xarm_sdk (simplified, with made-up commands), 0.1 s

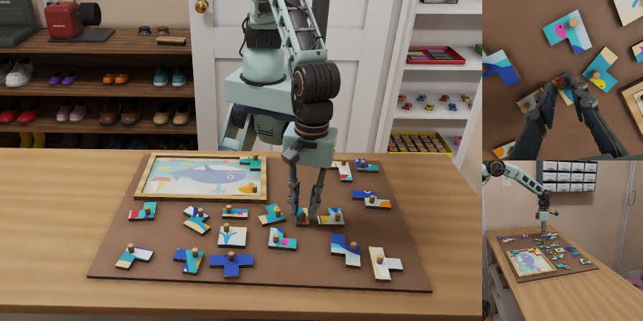R 526 313 55, 0 0 -100, 13 -99 0, 25. Base. Camera 1217 507 618, -76 -37 -54, -44 90 0
arm.set_servo_cartesian([526.1, 313.3, 54.5, 180.0, -0.1, 7.5])
arm.set_gripper_position(151)
base.move(0.0, 0.0, 0.0)

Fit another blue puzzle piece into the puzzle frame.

arm.set_servo_cartesian([526.1, 313.3, 44.5, 180.0, -0.2, 7.6])
